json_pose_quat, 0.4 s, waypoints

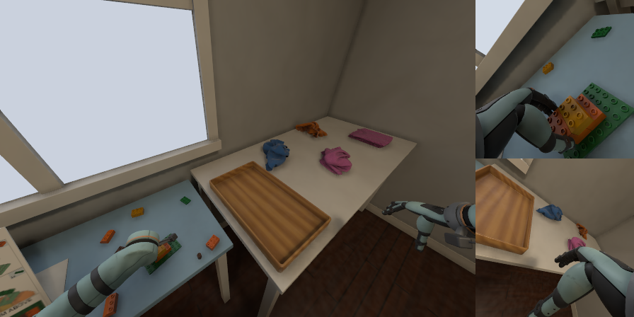R 379 -440 257, 0 0 -100, 100 0 0, 81, tips 13 -10 103, 18 89 104, 3 90 105. L 425 308 42, -1 0 -100, -66 -76 1, 42, tips 13 -8 105, 18 -63 105, 4 -63 105. Base. Head -1 28. Camera 149 -2 649, 82 -1 -58, -1 -100 0
{"right": {"position": [0.379, -0.440, 0.257], "rotation": [0.001, -0.706, -0.708, -0.001], "gripper": 0.081, "thumb": [0.013, -0.010, 0.103], "index": [0.018, 0.089, 0.104], "middle": [0.003, 0.090, 0.105]}, "left": {"position": [0.425, 0.308, 0.042], "rotation": [0.002, 0.937, -0.350, -0.007], "gripper": 0.042, "thumb": [0.013, -0.008, 0.105], "index": [0.018, -0.063, 0.105], "middle": [0.004, -0.063, 0.105]}, "base": [0.000, 0.000, 0.000], "head": [-0.014, 0.491]}

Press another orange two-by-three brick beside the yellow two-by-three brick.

{"left": {"position": [0.424, 0.309, 0.044], "rotation": [0.002, 0.937, -0.349, -0.007], "gripper": 0.048, "thumb": [0.013, -0.005, 0.105], "index": [0.018, -0.065, 0.105], "middle": [0.004, -0.066, 0.105]}}
